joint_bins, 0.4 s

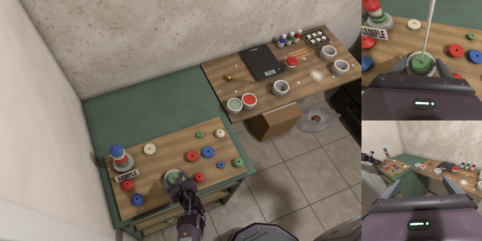R joints 57 128 -111 109 36 56 -101, 313 -479 1127, 79 58 -22, 60 -80 2, 110. L joints 34 72 -75 105 3 -32 -95, 546 337 908, 77 2 -63, 2 -100 0, 77. Torso joints 826. Base. Camera 245 452 2033, 42 -20 -88, -42 -91 0

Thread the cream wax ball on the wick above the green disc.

128 128 128 128 128 128 128 255 124 132 126 160 139 112 114 180 128 128 128 128
